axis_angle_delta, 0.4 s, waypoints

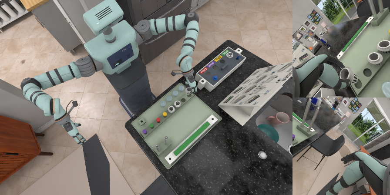R 415 -440 1189, 0 0 -100, 98 -18 0, 81, tips 13 -10 103, 18 89 104, 3 90 105. L 538 219 1042, 0 -1 -100, -100 4 0, 30, tips 13 -18 104, 20 -60 105, 5 -62 105. Base. Camera 795 -179 1904, -41 15 -90, 59 80 -13

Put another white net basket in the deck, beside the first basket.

right position: 0.0 0.1 0.0; rotation: -0.99 -0.10 -0.08 0.1
left position: -1.3 15.8 3.4; rotation: 0.02 0.04 1.00 12.1; gripper: 1.5; thumb: 0.1 -1.1 -0.2; index: -0.1 0.5 -0.1; middle: 0.0 0.7 -0.2
base: 0.0 0.0 0.0
